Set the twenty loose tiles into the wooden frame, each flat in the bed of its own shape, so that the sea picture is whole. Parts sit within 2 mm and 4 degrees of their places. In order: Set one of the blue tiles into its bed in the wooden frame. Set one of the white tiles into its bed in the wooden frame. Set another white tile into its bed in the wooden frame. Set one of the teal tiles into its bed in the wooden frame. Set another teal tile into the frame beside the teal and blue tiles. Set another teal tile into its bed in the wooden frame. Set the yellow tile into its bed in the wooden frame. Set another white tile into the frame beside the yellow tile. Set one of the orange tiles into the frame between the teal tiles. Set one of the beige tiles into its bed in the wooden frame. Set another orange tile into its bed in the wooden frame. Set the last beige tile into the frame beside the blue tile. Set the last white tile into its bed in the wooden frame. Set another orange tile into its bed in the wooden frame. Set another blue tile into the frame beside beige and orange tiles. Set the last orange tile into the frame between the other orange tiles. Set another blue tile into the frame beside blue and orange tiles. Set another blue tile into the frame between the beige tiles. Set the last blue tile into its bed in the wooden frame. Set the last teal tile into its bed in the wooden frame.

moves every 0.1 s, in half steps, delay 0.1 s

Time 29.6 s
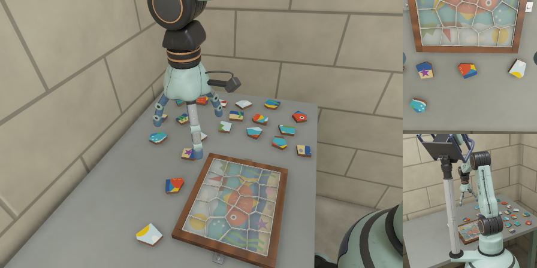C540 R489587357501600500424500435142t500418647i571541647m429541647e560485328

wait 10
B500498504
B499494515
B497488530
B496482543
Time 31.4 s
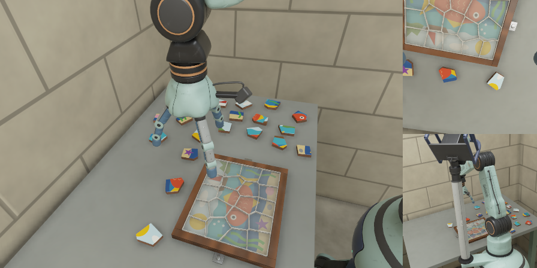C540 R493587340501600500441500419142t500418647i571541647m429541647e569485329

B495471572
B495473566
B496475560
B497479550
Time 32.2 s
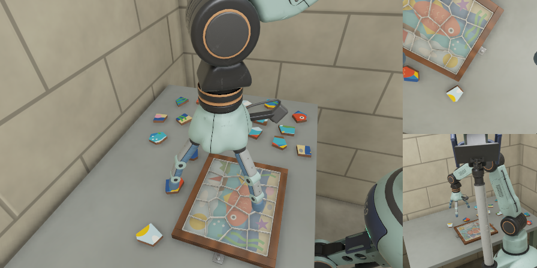C540 R503587322500600500467500406142t500418647i571541647m429541647e579485332

hold
hold
hold
hold
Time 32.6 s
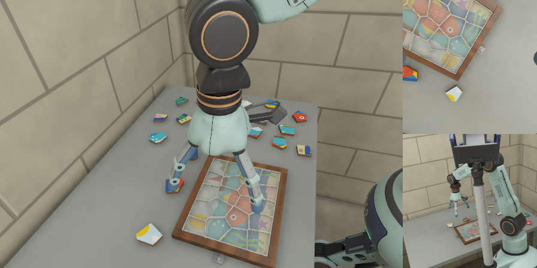C540 R502587322501600500467500406142t500418647i571541647m429541647e579485332

hold
R509502504500504500500t500505500i495497500m505497500
R524506512500510500500t500512500i490494500m510494500
R544510523500518500500i490494500m510494500
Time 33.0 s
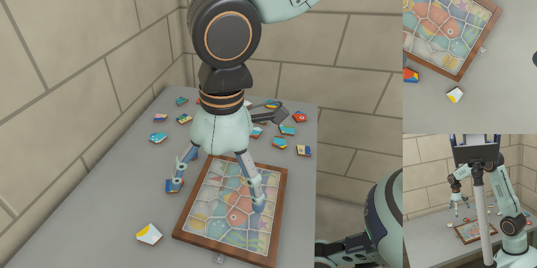C540 R504587323501600500465500406142t500421647i568539647m432539647e580485332

R560514533500526500500t500510499i491495499m509495499
R569514537500530500500t500506500i491495500m509495500
R571516537500530500500t500505500i492496500m508496500
R569516537500528500500t500505500i496498500m504498500
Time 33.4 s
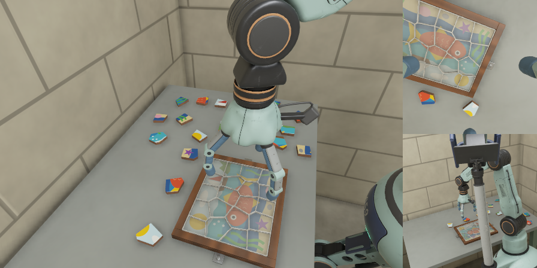C540 R519591331500600500445500417112t500434647i555531647m445531647e592481335

R569516537500528500500t500505500i500500499m500500499
R569516537500530498500t500503501i491495500m509495500
R568514535500528498500t500501500i499499500m501499500
R549510526502520500500t500501500i496497500m504497500
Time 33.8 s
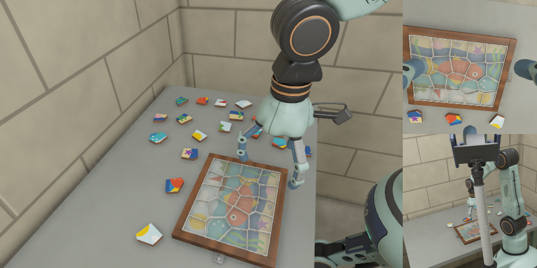C540 R534594339500600499428499430101t500438647i549528647m451528647e603479336

R529508515502512500500t500502499i503501500m497501500
R513504507500506498500i502501500m498501500
hold
hold
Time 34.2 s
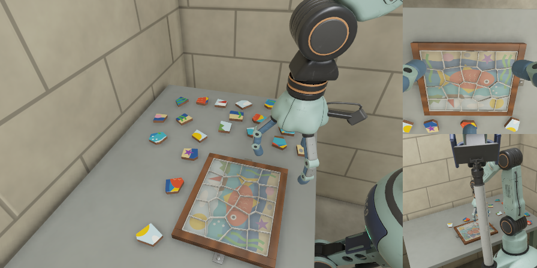C540 R538595341500600500424500435103t500440646i551529647m449529647e606478335

hold
R503506515500498500500t500512500i490494500m510494500
R507514539500494500500t500513500
R514526571500488498500i490495500m510495500
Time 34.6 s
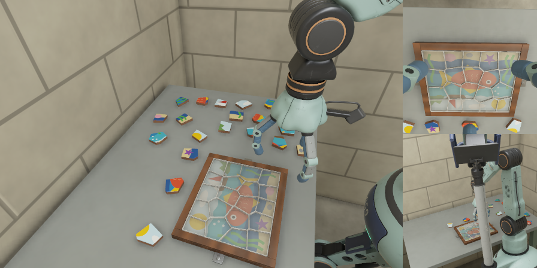C540 R539596345500600500425500433088t500449646i545526647m455526647e605478335

R519536601502484499500t500505500i490494495m510494495
R520540614502482499500t500505499i491495493m509495493
R521540618502482499500t500508495i496498498m504498498
R521540618504482499500t500504498i497499497m503499497
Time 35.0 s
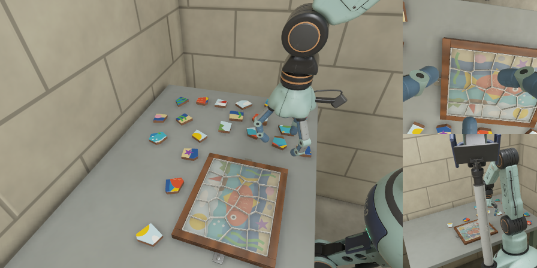C540 R543604364501600499433500426068t500455646i535520642m465520642e599479338

R524540617504482499500t500504496i499500500m501500500
R522540616504482499500t500504501i492495497m508495497
R522542616504484499500t500502498i499499499m501499499
R522542616504484499500t500504499i495497498m505497498
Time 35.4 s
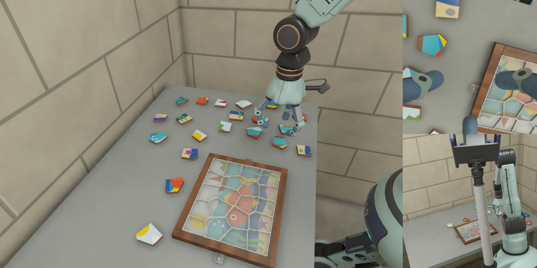C540 R548614393502600501445501417056t500462643i531518640m469518640e587485352

R522540616504482499500t500508496i491495496m509495496
R522540616504482499500t500500499i501501500m499501500
R522542616504482499500t500497499i505503501m495503501
R522542616504482499500
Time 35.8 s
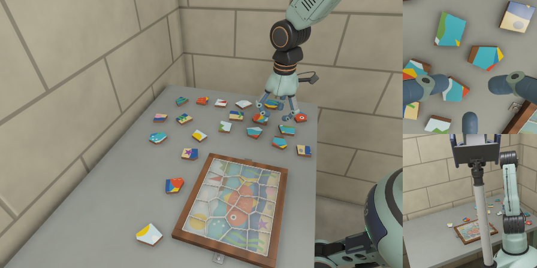C540 R553623418502600502456503410053t500464640i529517639m471517639e581493369

R522540616504482499500
R522540616504482499500
R521542618504482499500
R520542616504482499500
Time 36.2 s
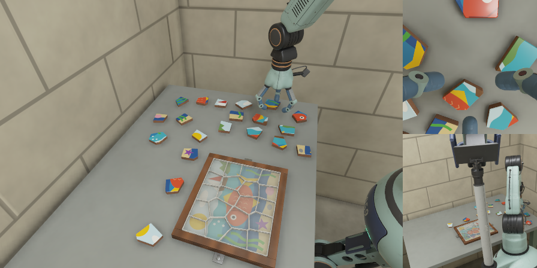C540 R558631443502600504469504405061t500462640i533519640m467519640e580505386

R519540611504482501500
R515530584502486500500
R508518551502492499500
R502508525
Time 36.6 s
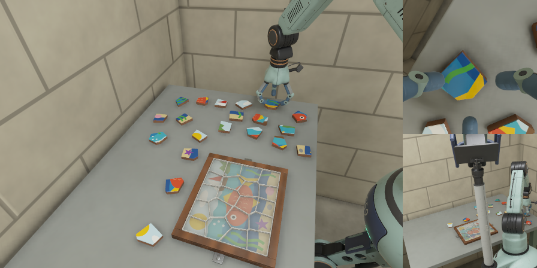C540 R561638460502600504478504403061t500462640i533519640m467519640e581515397

R500502508
hold
hold
R497510497500498500500
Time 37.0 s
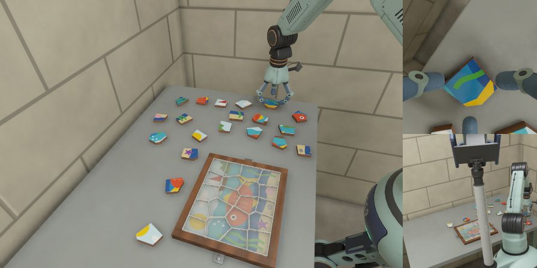C540 R562638462502600505479505402061t500462640i533519640m467519640e581517399

R497520497500494500500
R496526499
R496524499500496502500
R499518498
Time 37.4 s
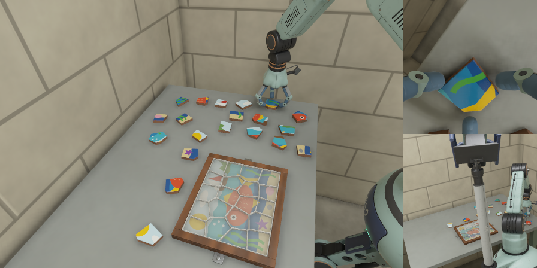C540 R561643462501600505482505402061t500462640i533519640m467519640e580520400

R500510500t500502498i497498495m503498495
R500508500t500504497i499499500m501499500
R500508500t500505497i495497499m505497499
Rt500502498i499500500m501500500
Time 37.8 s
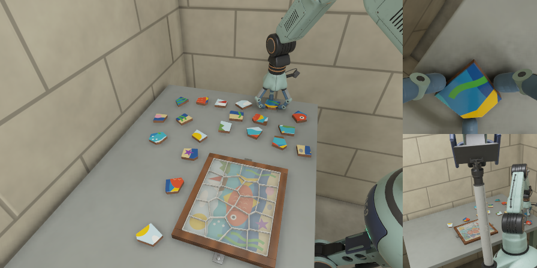C540 R560645462501600505482505402055t500465638i531518638m469518638e580521401

Rt500501501i495497498m505497498
Rt500504500i492496496m507496496
Rt500507499i489494495m511494495
Ri491495496m510495496
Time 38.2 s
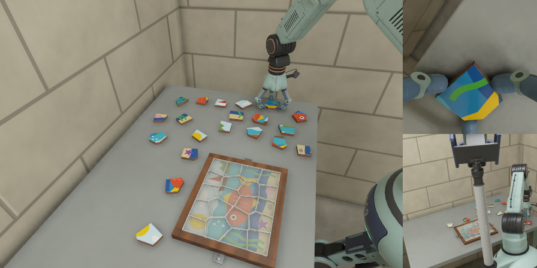C540 R561645462501600505482505402050t500467638i528516637m471516637e580521401

Rm509495497
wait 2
R500498500
R500494500
R500490500
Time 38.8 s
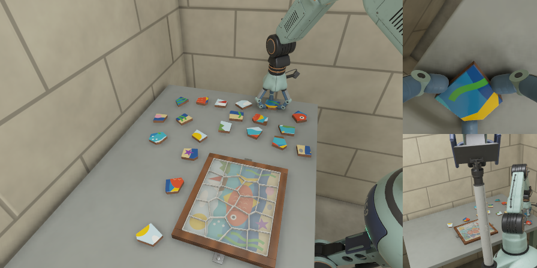C540 R561645462501600505482505402050t500467638i528516636m472516637e580521401

R500488500
R500482500
R500474498
R495468486
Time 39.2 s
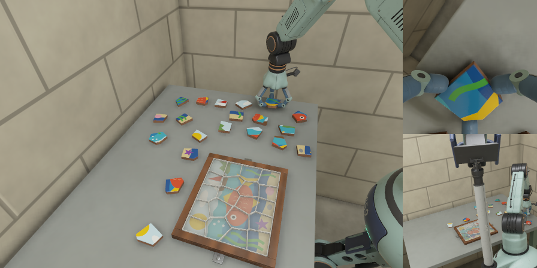C540 R561642462501600505482505402050t500467638i528516636m472516637e580518399

R487468466500498500500
R473474434500496500500
R462482407498496500500
R459490394498496500500
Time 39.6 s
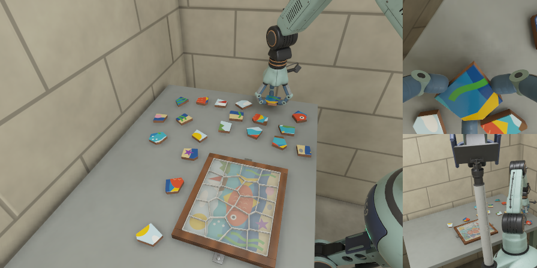C540 R556636451501600505484505401050t500467638i528516636m472516637e578510390

R458496391498496500500
R458500391498496500500t500506497i492497498
R458500391498496500500
R459500394496496501500
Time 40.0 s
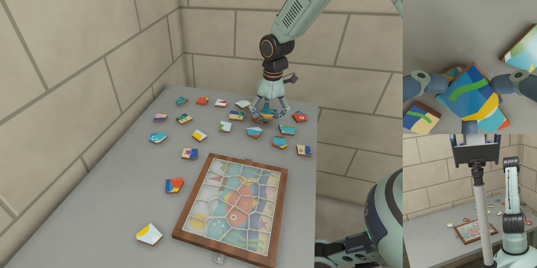C540 R547635427501600505487505401050t500467638i528516636m472516637e573503378

R459500394496496501500
R459500394498496501500
R458500391498496500500
R458502391496496499500
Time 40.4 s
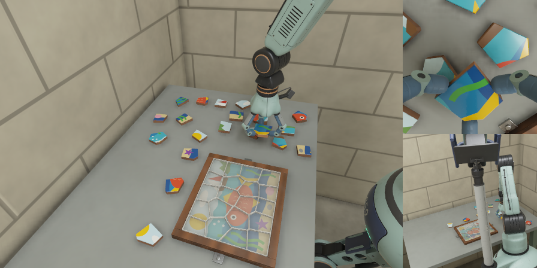C540 R539635404501600504490504401050t500467638i528516637m472516637e569499367

R458504391496496501500
R457506393498496501500
R460506398498496501500
R469506421
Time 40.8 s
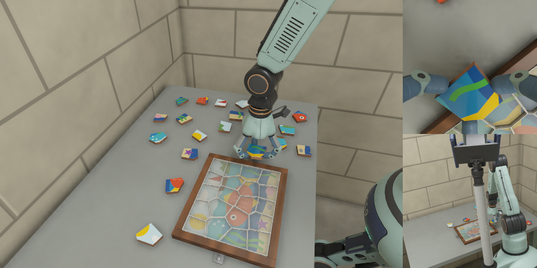C540 R530636380501600503493503400050t500467637i528516637m472516637e565497356

R482504453498498500500
R492502480
hold
R498500501498500501500
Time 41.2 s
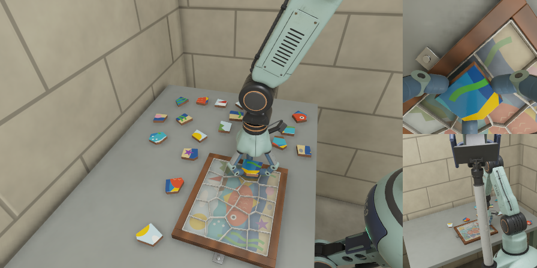C540 R526637371501600502495502400050t500467637i528516637m472516637e563498353

hold
R500500500
hold
R500504500
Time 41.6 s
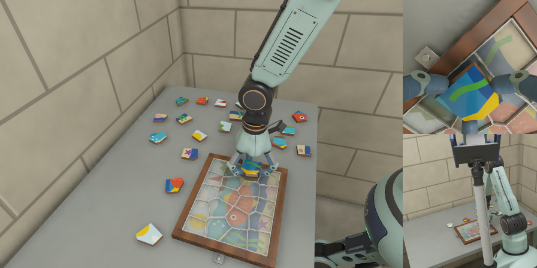C540 R526637371501600501494501400050t500467637i528516637m472516637e563498353

R498508501
R498512501498498500500
R500514500
R502512500500500500500
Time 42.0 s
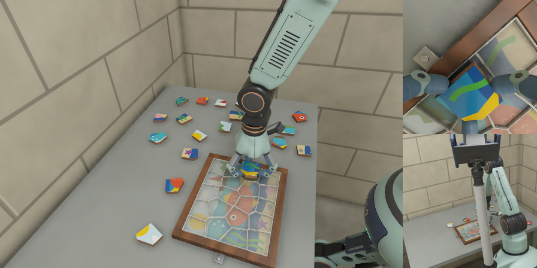C540 R526639371501600500495500400050t500467637i528516637m472516637e562499354

R502510500
R500506500
R500504500i494497498m506497498
R500500500t500502500i498499500m502499500
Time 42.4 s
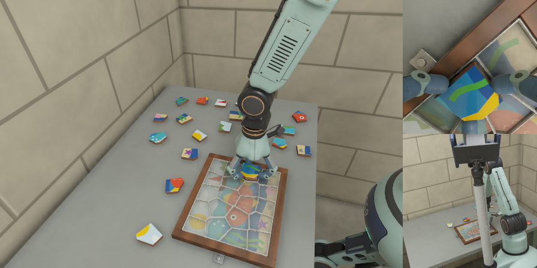C540 R526641371501600501495501400050t500467637i528516637m471516637e560500355

Rt500499502i501500502m499500502
Rt500497504i502501504m498501504
R500498500t500497503
hold
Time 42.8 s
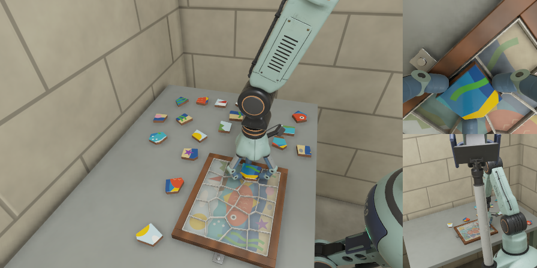C540 R526640371501600501495501400054t500467640i531518640m469518640e561500355

R500500500i499500499m501499499
Rt500497501
hold
Rt500497501
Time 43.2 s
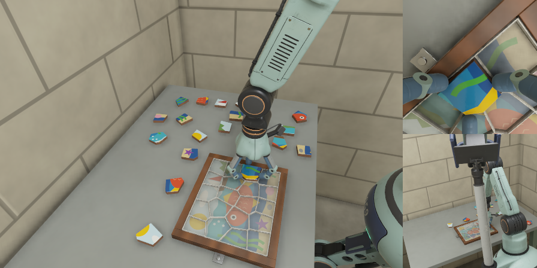C540 R526640371501600501495501400053t500466640i530517640m470517640e561500355

Rt500496501
R500500500
R500494500
R500486502t500500498i501500496m500500496
R500480516t500502497i501500500m499501500
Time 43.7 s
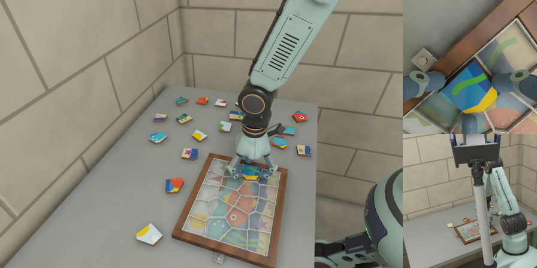C540 R526639371501600501495501400055t500462641i530517639m470517639e561500354

R502480535500502500500t500506496i497498499m503499499
R506484569t500502498i501500500m500501500
R508488596500502500500t500503499i496498497m504498497
R509494611500504500500t500504499i493496496m507496496
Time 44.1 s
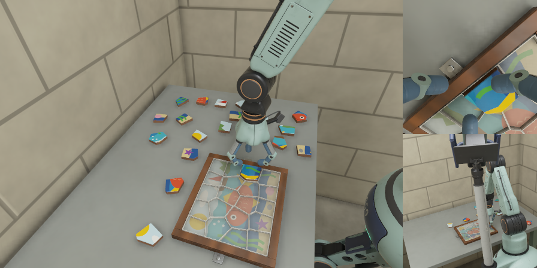C540 R527635385501600500494500400051t500467637i529516637m472517637e565499360

R509498611t500498500i501501499m498501499
R509500609502504499500t500497499
R509500609i505503501
R509500611502504500500
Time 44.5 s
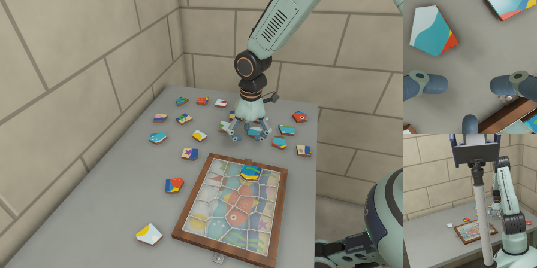C540 R529635409501600500491500400052t500465636i529517636m471517636e566504371

R509500611m499500500
R509502611502504500500t500501499
R509504611t500501500
R509508609502502500500
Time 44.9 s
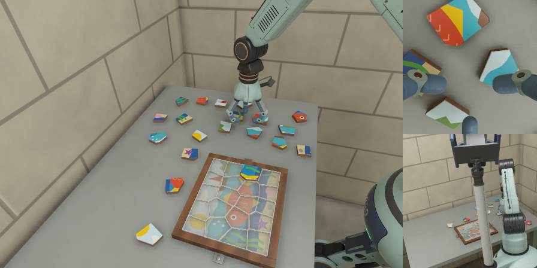C540 R531635434501600500489500401053t500466635i530517636m470517636e567512384

R509512611502504500500t500500501
R509514609
R508516605502504500500
R506514578
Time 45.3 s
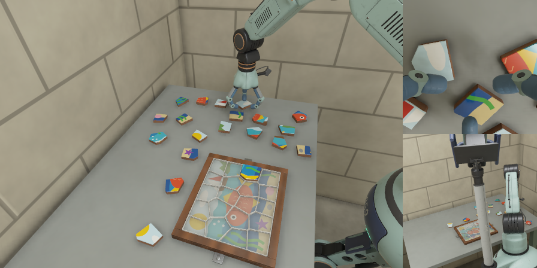C540 R532638458500600500486500401053t500466636i530517636m470517636e568525397

R503510548
R501504521
hold
R500500500
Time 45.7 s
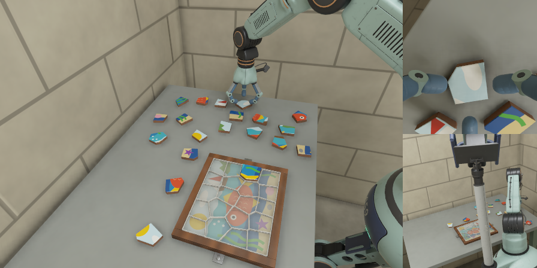C540 R533639464500600501486501401053t500466636i530517636m470517636e569530400

hold
R500502500
R498508500500504500500
R498516500500508500500
R500520502500508500500
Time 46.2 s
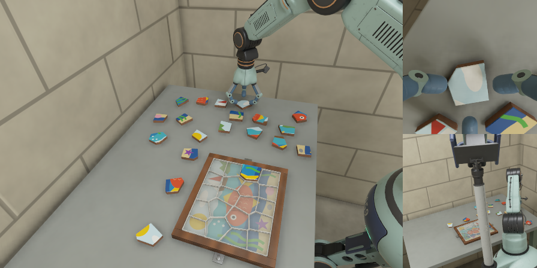C540 R533641464500600501483501401053t500466636i530517636m470517636e568531400

R500520502502506500500
R500516502
R500510500
hold
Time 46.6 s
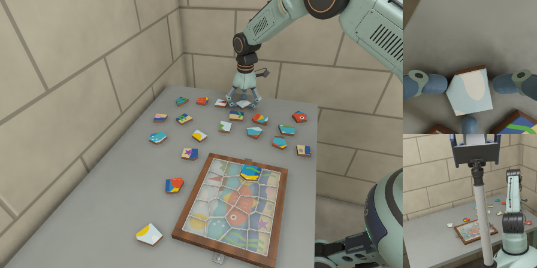C540 R533644465500600502480502402053t500466636i530517636m470517636e568533401

hold
Rt500503497i496498496m504498496
Rt500505496
Rm504498497
Ri497498499m503498499
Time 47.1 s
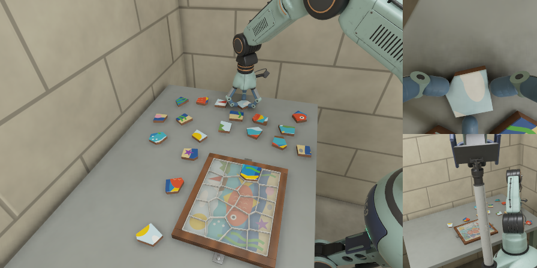C540 R533645465500600502480502402045t500470633i526515632m473515633e568532401

Ri496497500m504497500
Rt500501500m504498500
Rt500497501i500499500m501500500
Rt500501500i497499498m503499498
R500502500t500503499i494497497m505497497
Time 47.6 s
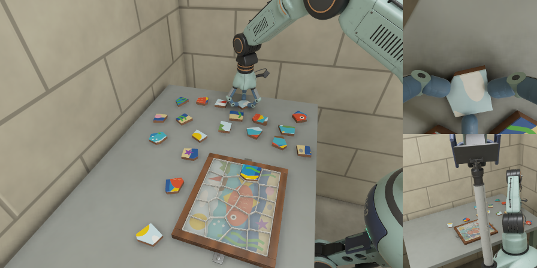C540 R533644464500600502480502402042t500469633i525514633m476514633e568532401

Rt500505497i492496496m507496496
hold
Ri493496497
hold
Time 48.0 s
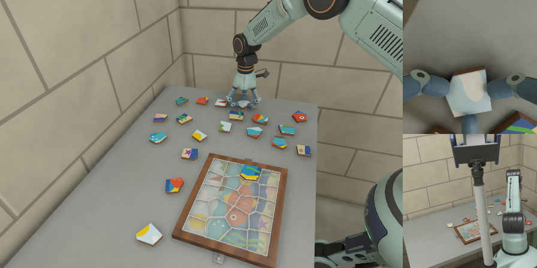C540 R533645464500600502480502402042t500469633i523514632m476514632e568532401

hold
R500498500i494495497
R500496500
R500490500
R500486500
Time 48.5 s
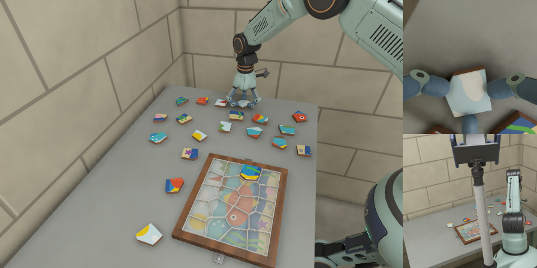C540 R533644464500600502480502402042t500469633i524514632m476514632e568532401

R500482500
R499476498498502500500
R494470484500512500500
R488468464500524500500
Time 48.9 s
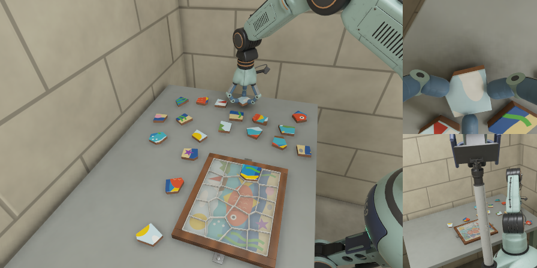C540 R532639463500600502476502403042t500469633i524514632m476514632e568528399

R475474430500544500500
R466482401500564500500
R459490386498572500500
R461496386498572501500
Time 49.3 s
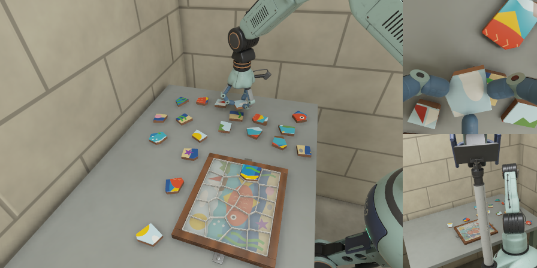C540 R526634444501600502439502421042t500469633i524514632m476514632e565518388

R461500386498576501500
R461500388498574500500
R459500386498574500500
R459500386500574502500
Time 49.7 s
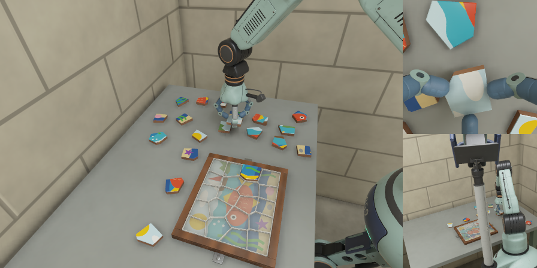C540 R517634419502600501406502466042t500469633i524514632m476514632e561511376

R461500386500576502500
R461500386498576501500
R461500388498574501500
R459500386498576501500
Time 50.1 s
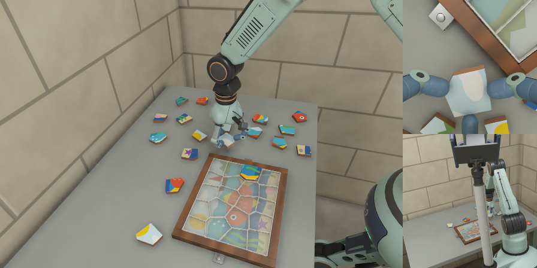C540 R509634394501600501402501521042t500469633i524514632m476514632e557507364

R461502386498576501500i494494496m507496497
R461504388498574501500
R461506388498574500500
R462506390498572500500
